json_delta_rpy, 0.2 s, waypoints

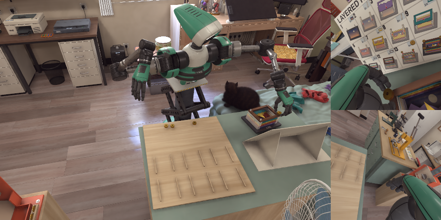R 327 -449 309, 0 0 -100, 76 -65 0, 96, tips 15 -12 123, 21 106 124, 4 106 125, -13 107 122, -28 104 102. L 587 294 102, -1 0 -100, -99 -13 1, 30, tips 15 -24 124, 24 -69 125, 7 -69 125, -10 -40 65, -22 -40 59. Base. Camera 1133 -711 925, -68 32 -66, 42 91 0

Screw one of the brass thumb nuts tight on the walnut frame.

{"right": {"position": {"x": 0.0, "y": -0.2, "z": 0.0}, "thumb": {"thumb_x": -0.1, "thumb_y": 0.0, "thumb_z": 0.0}, "middle": {"middle_x": -0.1, "middle_y": 0.0, "middle_z": 0.0}}, "left": {"position": {"x": 1.4, "y": -0.3, "z": 0.7}, "rotation": {"roll": 0.4, "pitch": -0.2, "yaw": 29.1}, "thumb": {"thumb_x": -0.2, "thumb_y": 0.1, "thumb_z": 0.0}, "index": {"index_x": 0.0, "index_y": 0.1, "index_z": 0.0}, "middle": {"middle_x": 0.0, "middle_y": -0.7, "middle_z": -0.1}, "ring": {"ring_x": 0.0, "ring_y": -0.1, "ring_z": 0.6}, "little": {"little_x": 0.1, "little_y": -0.1, "little_z": 0.2}}}
